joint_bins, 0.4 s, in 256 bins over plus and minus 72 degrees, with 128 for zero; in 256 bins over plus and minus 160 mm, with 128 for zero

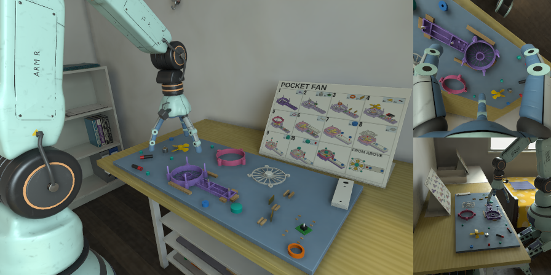R joints -9 -3 122 -2 50 -80, 341 51 153, 0 0 -100, 0 100 0, 142, tips 0 -82 147, 71 41 147, -71 41 147. Torso joints 147. Base. Camera -111 -498 441, 67 64 -37, 67 -74 -6

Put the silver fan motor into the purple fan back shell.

123 133 125 127 127 134 233 128 138 128 120 123 128 136 123 128 128 128 128 128
